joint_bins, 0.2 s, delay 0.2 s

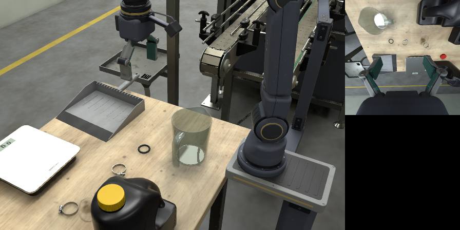R joints -24 -1 1 88 0 93 25, 399 135 367, 0 0 -100, 0 100 0, 96. Camera -18 732 782, 39 -70 -60, -88 -48 0

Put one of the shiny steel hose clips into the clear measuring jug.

124 141 132 134 127 109 130 145
